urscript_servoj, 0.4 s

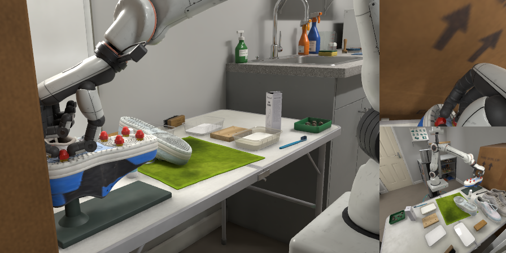R joints -39 7 105 18 33 -46, 506 448 856, 6 10 -99, 55 83 12, 1, tips 22 49 154, 26 82 157, 9 62 99, -14 58 88, -30 57 79. Torso joints 282. Base. Camera -112 767 1072, 66 -71 -24, -74 -67 -3
servoj([-0.6748, 0.1298, 1.8251, 0.3221, 0.5745, -0.7942])
rq_move(252)
set_thumb([0.022, 0.049, 0.154])
set_index([0.026, 0.082, 0.157])
set_middle([0.009, 0.062, 0.099])
set_ring([-0.014, 0.058, 0.088])
set_little([-0.030, 0.057, 0.079])
set_torso([0.282])
set_base([0.000, 0.000, 0.0000])

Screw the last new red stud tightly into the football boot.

servoj([-0.6790, 0.1253, 1.8324, 0.3032, 0.5615, -0.7634])
rq_move(251)
set_thumb([0.022, 0.048, 0.155])
set_index([0.026, 0.083, 0.158])
set_middle([0.009, 0.062, 0.098])
set_ring([-0.015, 0.058, 0.088])
set_little([-0.030, 0.056, 0.079])
set_base([0.000, 0.000, 0.0003])
